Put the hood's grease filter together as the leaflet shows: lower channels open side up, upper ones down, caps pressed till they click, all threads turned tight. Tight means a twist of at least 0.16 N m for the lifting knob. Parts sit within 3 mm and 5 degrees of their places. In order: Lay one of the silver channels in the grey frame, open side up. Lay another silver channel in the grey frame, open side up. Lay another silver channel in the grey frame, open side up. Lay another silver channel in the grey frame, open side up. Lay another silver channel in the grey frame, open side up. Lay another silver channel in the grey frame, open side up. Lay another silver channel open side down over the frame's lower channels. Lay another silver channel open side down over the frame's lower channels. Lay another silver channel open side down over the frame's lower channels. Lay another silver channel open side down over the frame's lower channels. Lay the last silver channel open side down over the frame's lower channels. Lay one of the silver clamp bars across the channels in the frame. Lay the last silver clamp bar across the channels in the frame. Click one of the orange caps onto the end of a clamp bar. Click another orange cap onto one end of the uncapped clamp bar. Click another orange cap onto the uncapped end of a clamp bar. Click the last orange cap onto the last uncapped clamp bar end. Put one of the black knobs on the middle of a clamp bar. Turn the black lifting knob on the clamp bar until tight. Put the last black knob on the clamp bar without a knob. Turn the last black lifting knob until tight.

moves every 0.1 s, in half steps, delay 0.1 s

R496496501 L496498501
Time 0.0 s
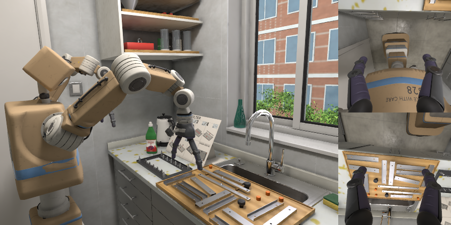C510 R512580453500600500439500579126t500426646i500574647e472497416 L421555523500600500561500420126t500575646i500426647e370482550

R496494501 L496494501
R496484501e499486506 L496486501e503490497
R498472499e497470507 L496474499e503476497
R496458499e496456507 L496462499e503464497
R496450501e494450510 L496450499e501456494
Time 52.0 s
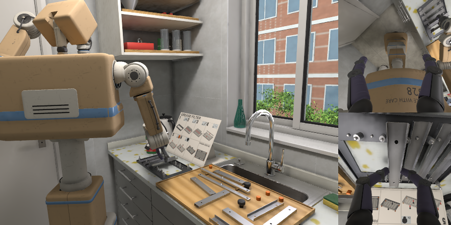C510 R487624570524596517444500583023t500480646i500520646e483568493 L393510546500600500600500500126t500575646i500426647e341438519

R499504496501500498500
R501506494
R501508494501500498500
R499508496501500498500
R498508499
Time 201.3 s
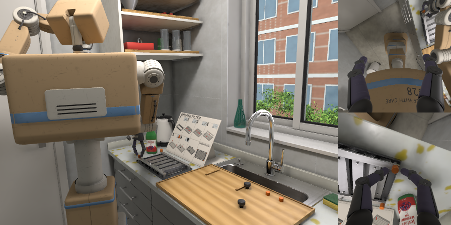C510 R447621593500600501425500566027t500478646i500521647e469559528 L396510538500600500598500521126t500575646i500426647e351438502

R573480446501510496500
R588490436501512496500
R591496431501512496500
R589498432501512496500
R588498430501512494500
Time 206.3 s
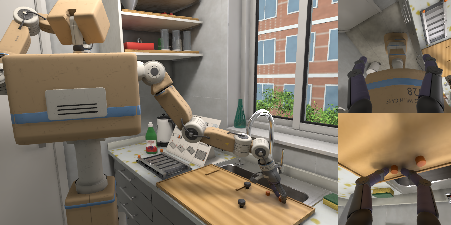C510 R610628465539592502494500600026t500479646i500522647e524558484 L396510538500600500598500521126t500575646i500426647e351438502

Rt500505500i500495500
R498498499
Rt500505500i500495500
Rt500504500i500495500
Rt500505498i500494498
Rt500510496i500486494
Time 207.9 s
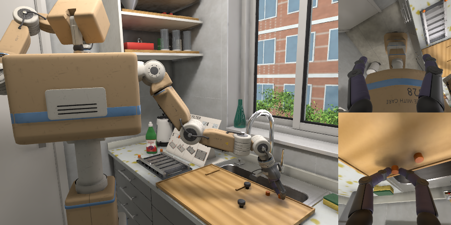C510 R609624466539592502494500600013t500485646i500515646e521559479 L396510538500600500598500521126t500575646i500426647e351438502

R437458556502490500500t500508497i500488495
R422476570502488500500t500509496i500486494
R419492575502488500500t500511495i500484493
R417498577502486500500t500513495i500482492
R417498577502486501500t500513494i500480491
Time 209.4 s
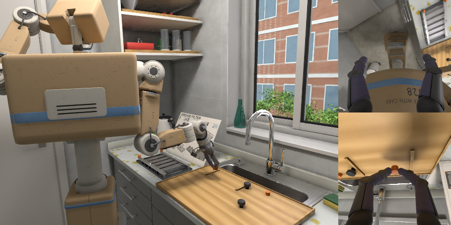C510 R550617524536592515460501592012t500486646i500515646e474569477 L396510538500600500598500521126t500575646i500426647e351438502

R422498586502484501500t500511495i500483492
R420498587500486502500t500510496i500485494
R419498583500486502500
R426500577500488502500
R436500569502488501500t500509496i500486494
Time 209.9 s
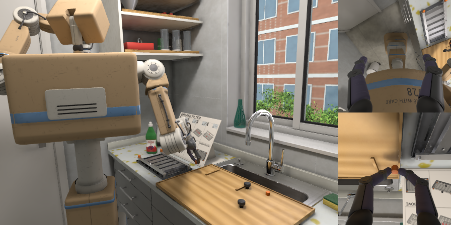C510 R530617546534592519449501586012t500486646i500515646e501564466 L397510538500600500598500521126t500575646i500426647e351438502

R453502552
R467506534500494502500
R483504516t500508497i500488495
R493500504t500505498i500493497
R498498499t500504499i500494498
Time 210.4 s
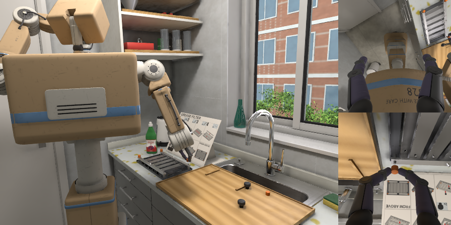C510 R521619556532592521445501583012t500486646i500515646e509564476 L396510538500600500598500521126t500575646i500426647e351438502

hold
Ri500493497
R501500498t500505498
R501504496i500493498
R501508496
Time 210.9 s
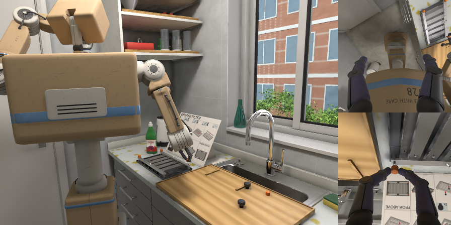C510 R521620556532592521445500583013t500485646i500515646e508565476 L396510538500600500598500521126t500575646i500426647e351438502

R500510498
R500508498
R500508498
R500508498
R498508499
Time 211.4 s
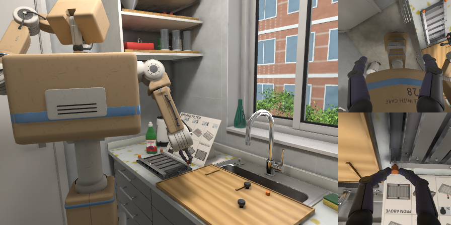C510 R522623556532592521445500583013t500485646i500515646e508565476 L396510538500600500598500521126t500575646i500426647e351438502

R497508497t500504498
hold
Ri500493497
R500500498t500506498i500490496
Rt500509497i500487495
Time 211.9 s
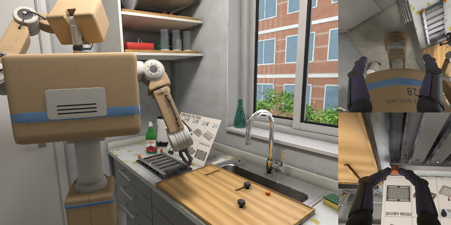C510 R522624556532592521445500583013t500485645i500515646e508565476 L396510538500600500598500521126t500575646i500426647e351438502

hold
Rt500504499i500495499
Rt500499500i500501500
Rt500497500i500503500
Rt500495500i500505500
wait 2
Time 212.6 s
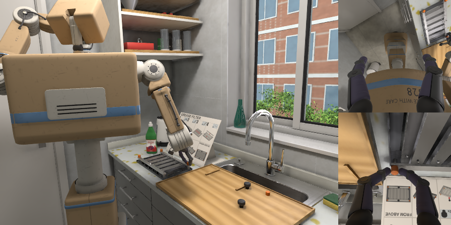C510 R522624556532592521445500583018t500482646i500517646e508565476 L396510538500600500598500521126t500575646i500426647e351438502

Rt500499500i500503501
Ri500503501
R498482499
R495466497
R495470497i500501500
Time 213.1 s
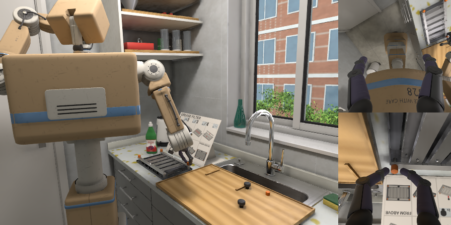C510 R521622556532592521445500583024t500480646i500521646e508565476 L396510538500600500598500521126t500575646i500426647e351438502

Rt500499500
hold
Rt500503500i500497500
Rt500504500i500495500
Rt500504500
Rt500504500i500495500
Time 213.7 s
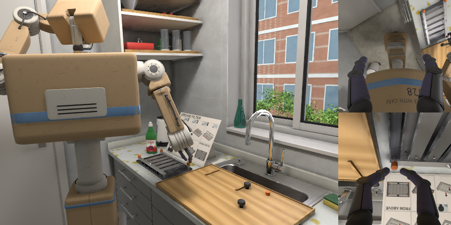C510 R521620556532592521445500583021t500482646i500519646e508564476 L396510538500600500598500521126t500575646i500426647e351438502

Rt500504500i500495500
Rt500504500i500495500
Rt500504500i500495500
Rt500504500i500495500
Rt500504500i500495500
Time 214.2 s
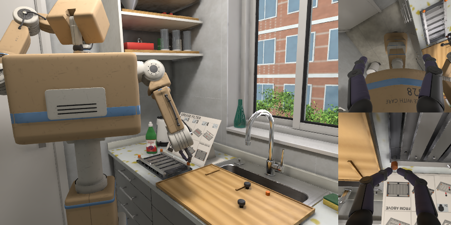C510 R521620556532592521445500583008t500488646i500512647e508564476 L396510538500600500598500521126t500575646i500426647e351438502

Rt500504500i500495500
Rt500504500i500495500
R498500499t500502500i500498500
R500502498t500504498i500492496
R499504496t500512494i500481490
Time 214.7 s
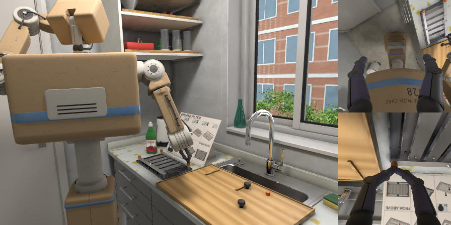C510 R521620556532592521445500583000t500493646i500507647e508564476 L396510538500600500598500521126t500575646i500426647e351438502

R499504496t500519490i500471483
R499504496t500520489i500470481
R500506498i500471482
hold
R500506498
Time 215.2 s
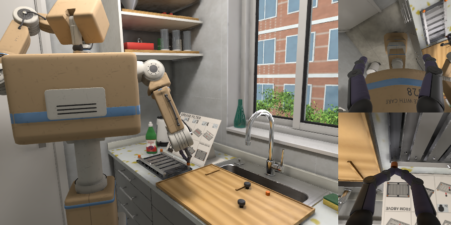C510 R521621556532592521445500583000t500495645i500505646e509564476 L396510538500600500598500521126t500575646i500426647e351438502

R500508498
R500510498
R500512498
R500514498500500500500
hold
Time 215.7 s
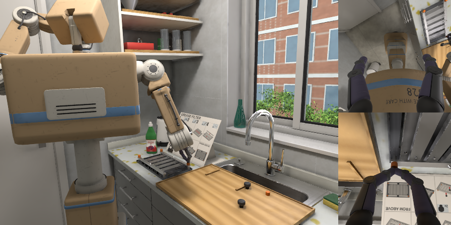C510 R521621556532592521445500583000t500495645i500505646e509564476 L396510538500600500598500521126t500575646i500426647e351438502

hold
R500506498500500500500t500517490i500473483
R499498496t500509495i500484491
R499496496t500491500i500506499
Rt500484501i500516501
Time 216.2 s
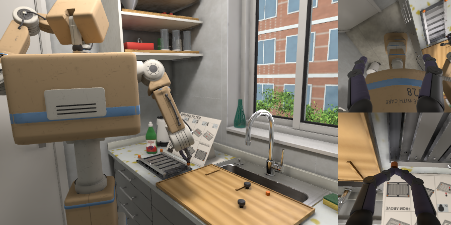C510 R521621556533592522445500583000t500494645i500505646e510564476 L396511538500600500598500520126t500575646i500426647e351438502

hold
Ri500513502
hold
R498498499
R498510499i500501500
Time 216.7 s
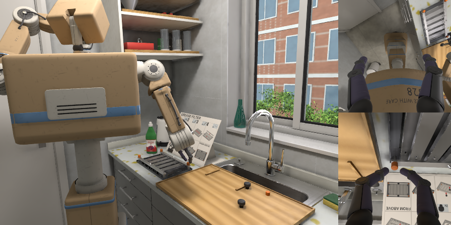C510 R521621556533592522445500583025t500479646i500521647e510564475 L396510538500600500598500521126t500575646i500426647e351438502

R500520498
R500518498
R498510499
hold
hold
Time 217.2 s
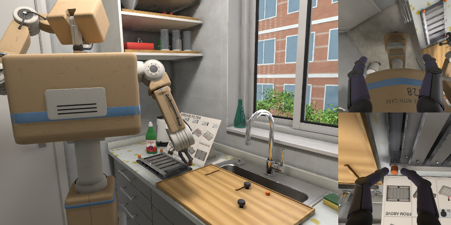C510 R521624556533592522445500583026t500478646i500521646e510564476 L396510538500600500598500521126t500575646i500426647e351438502

Rt500504500i500496500
hold
Rt500504500
Rt500504500i500496500
Rt500499500
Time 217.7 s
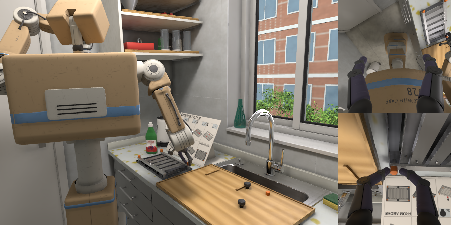C510 R521624556533592522445500583019t500482646i500518646e509564476 L396510538500600500598500521126t500575646i500426647e351438502

Ri500497501
Ri500497501
Rt500501500i500499500
Rt500505499i500496499
Rt500508498i500491497
Rt500510496i500487495
hold
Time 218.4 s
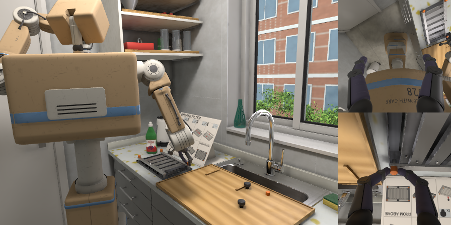C510 R521625556533592522445500583014t500483646i500514646e509564476 L396510538500600500598500521126t500575646i500426647e351438502

Rt500510497i500487495
R499496496t500509497
R499494496
Rt500507497i500489496
R498492499t500504499i500493498
Rt500503499i500495498
Ri500494498
Rt500505498i500492497
Rt500506498i500491497
Rt500505498i500493497
Rt500502499i500498499
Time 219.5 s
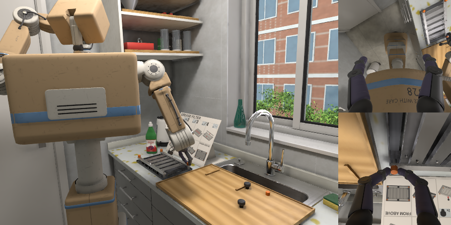C510 R521624556533592521445500583014t500484646i500514646e510564476 L396510538500600500598500521126t500575646i500426647e351438502

Rt500499500i500501500
Rt500497500i500504500
Rt500495500i500505500
hold
Ri500504500
hold
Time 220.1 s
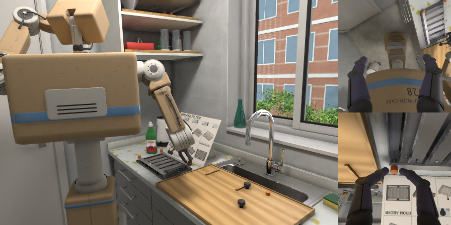C510 R521624556533592522445500583024t500478646i500519646e510564476 L396510538500600500598500521126t500575646i500426647e351438502

R499494496i500502500
R501480496
R506466490500502500500t500501500
R526464471496506501500
R550472449493512504500
R568482433491514504500
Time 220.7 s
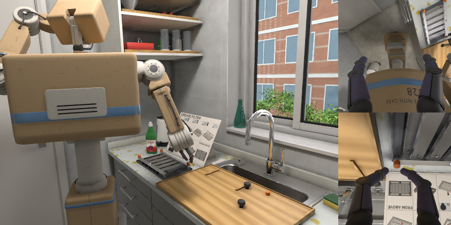C510 R524619553533592520446500584026t500479646i500521646e507564473 L396510538500600500598500521126t500575646i500426647e351438502

R577490424491516504500
R582494419488518503500
R582496419488518503500
R581496417490518502500
R577496416492518502500
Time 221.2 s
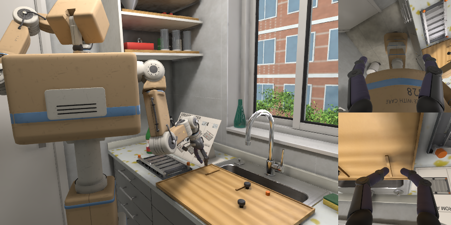C510 R543617535530595508458506591026t500479646i500521646e490568472 L396510538500600500598500521126t500575646i500426647e351438502

R574494415494516501500
R572496413496516501500
R571496409498516500500
R571496407502516500500
R568496406504514499500
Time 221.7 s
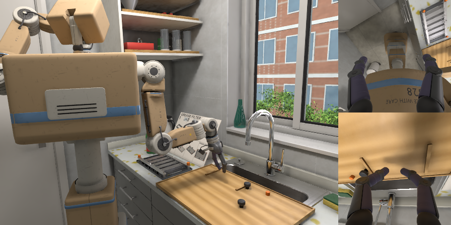C510 R562617512527596500471508595026t500479646i500521646e486570481 L396510538500600500598500521126t500575646i500426647e351438502

R568498404504514501500
R568498406506514501500
R573498409508514500500
R577498418507512503500
R586498428505512505500
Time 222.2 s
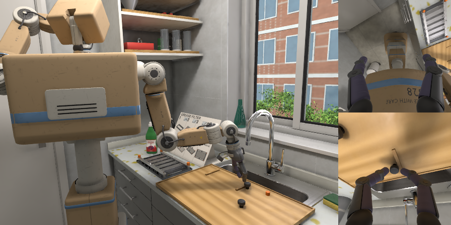C510 R579617489526597503482501598026t500479646i500521646e497569492 L396510538500600500598500521126t500575646i500426647e351438502

R588500448501514506500
R585506470497512505500
R560514486497508503500
R536518496497506503500
R514512499
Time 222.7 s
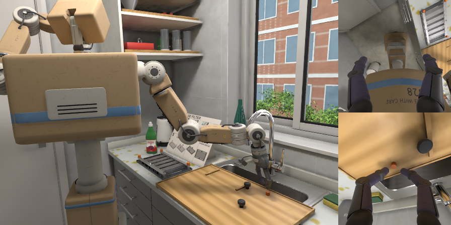C510 R599620478521598503492499600026t500479646i500521646e520560486 L397510538500600500598500521126t500575646i500426647e351438502

hold
hold
hold
R498512499e504498507
R498524500
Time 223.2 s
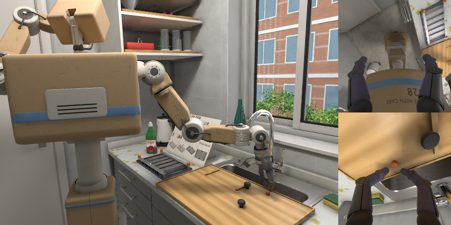C510 R601622478520598501493500600026t500479646i500521646e522559486 L396510538500600500598500521126t500575646i500426647e351438502

R498526500
R500518498
R499512496
R500506498
R498500499
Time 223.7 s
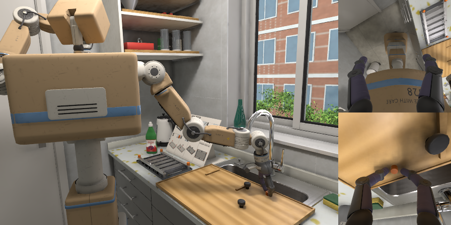C510 R601628478520598501493500600026t500479646i500521646e523558486 L396510538500600500598500521126t500575646i500426647e351438502

hold
hold
Rt500505500i500496500
hold
Rt500505500i500496500
Rt500504500i500496500
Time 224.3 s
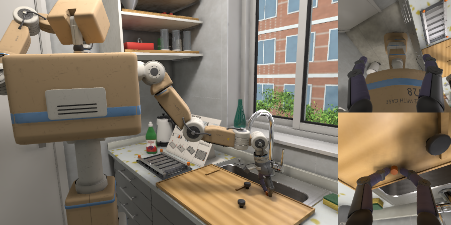C510 R601628478520598501493500600020t500482646i500519646e523558486 L396510538500600500598500521126t500575646i500426647e351438502

Rt500501500i500498500
Rt500505498i500492497
Rt500511495i500484493
Rt500514494i500479491
R498494499t500514494
